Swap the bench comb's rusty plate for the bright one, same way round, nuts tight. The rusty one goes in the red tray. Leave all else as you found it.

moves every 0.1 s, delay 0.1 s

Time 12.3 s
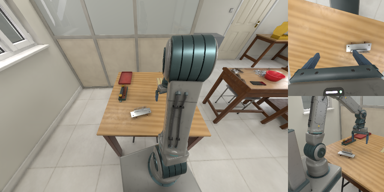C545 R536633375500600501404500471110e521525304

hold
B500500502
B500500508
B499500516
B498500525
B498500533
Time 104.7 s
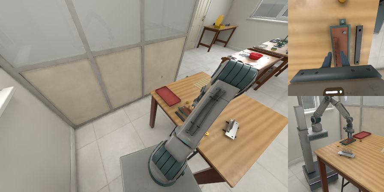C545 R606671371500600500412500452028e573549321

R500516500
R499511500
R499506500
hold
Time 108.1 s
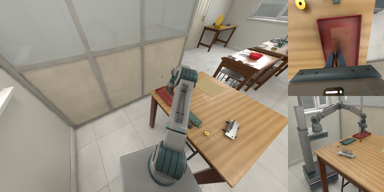C545 R567673433500600500412500453014e552575356

hold
R500498500
hold
hold
hold
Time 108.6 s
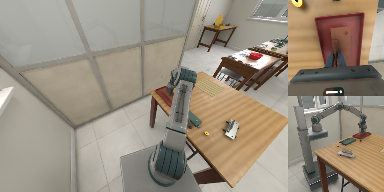C545 R567675433500600500412500453014e552575357

hold
R500497499
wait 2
R500497500
hold
R500498500
R500504499
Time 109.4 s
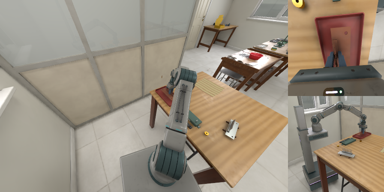C545 R568675433500600500412500453014e552575357

R500511499
R500515499
R500514500e505510503
R500511500
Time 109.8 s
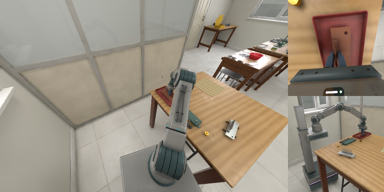C545 R568680433500600500412500453014e552577357

R500508500
R499503500
R499500499
hold
hold
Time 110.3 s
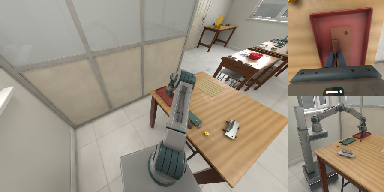C545 R568683433500600500412500453014e553580358

R499501499500500500516
hold
hold
hold
